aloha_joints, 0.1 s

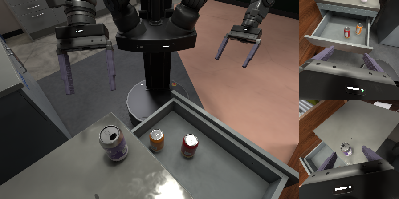R joints -60 43 -71 92 45 33 145, 694 -142 463, 65 8 -76, 13 -99 0, 96. L joints -6 -7 -60 139 47 40 37, 370 338 310, 58 -42 -70, -68 -72 -13, 110. Torso joints 534. Camera 967 33 729, -66 -7 -75, -5 100 -5
[-0.103, -0.119, -1.040, 2.424, 0.821, 0.706, 0.652, 1.00, -1.039, 0.756, -1.239, 1.611, 0.789, 0.576, 2.534, 0.87, 0.534]

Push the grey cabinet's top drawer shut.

[-0.031, 0.010, -0.928, 2.388, 0.698, 0.534, 0.876, 1.00, -1.038, 0.757, -1.238, 1.611, 0.790, 0.576, 2.533, 0.87, 0.535]
